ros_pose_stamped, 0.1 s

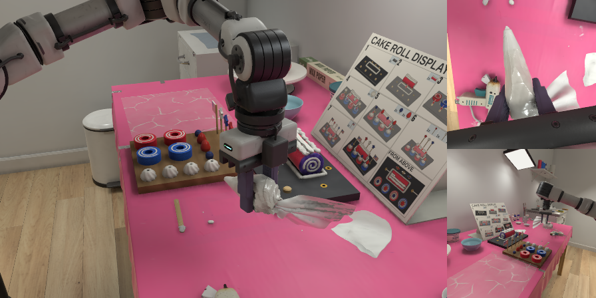R 659 -265 898, 0 0 -100, 93 36 0, 34. Base. Camera 455 -801 1280, 24 86 -46, 96 -28 -1
pose: {position: {x: 0.6591, y: -0.2650, z: 0.8981}, orientation: {x: 0.566, y: 0.824, z: -0.001, w: 0.001}}
gripper: {position: 0.0341}
base: {forward: 0.0000, left: 0.0000, turn_left: 0.000}

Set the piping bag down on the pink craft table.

pose: {position: {x: 0.6592, y: -0.2647, z: 0.8971}, orientation: {x: 0.566, y: 0.824, z: -0.001, w: 0.001}}
gripper: {position: 0.0326}
base: {forward: 0.0000, left: -0.0001, turn_left: -0.001}
